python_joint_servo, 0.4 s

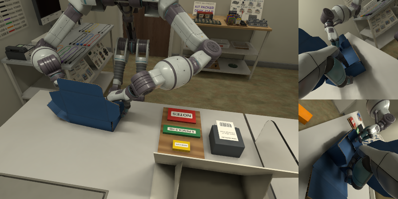R joints 55 39 -37 109 61 -61 -56, 699 -110 38, 45 -1 -90, 3 100 1, 0, tips 24 46 133, 28 64 136, 9 55 78. L joints 78 45 -62 96 98 -65 -59, 671 113 48, 0 -9 -100, 8 99 -9, 22, tips 22 -31 152, 22 -91 154, 8 -55 89. Torso joints 433. Base. Camera 1353 363 681, -79 -11 -61, -16 99 3
right.servo_j([0.962, 0.681, -0.648, 1.904, 1.063, -1.073, -0.982])
right.gripper.move(0.000)
right.move_thumb(0.024, 0.046, 0.133)
right.move_index(0.028, 0.064, 0.136)
right.move_middle(0.009, 0.055, 0.078)
left.servo_j([1.369, 0.790, -1.085, 1.675, 1.716, -1.140, -1.025])
left.gripper.move(0.022)
left.move_thumb(0.022, -0.031, 0.152)
left.move_index(0.022, -0.091, 0.154)
left.move_middle(0.008, -0.055, 0.089)
torso.move(0.433)
base.move(0.000, 0.000, 0.000)

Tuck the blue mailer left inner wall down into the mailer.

right.servo_j([0.963, 0.680, -0.650, 1.902, 1.056, -1.075, -0.979])
right.move_thumb(0.026, 0.066, 0.122)
right.move_index(0.032, 0.044, 0.121)
left.servo_j([1.369, 0.792, -1.083, 1.673, 1.718, -1.142, -1.030])
left.gripper.move(0.017)
left.move_thumb(0.022, -0.032, 0.152)
left.move_index(0.023, -0.085, 0.153)
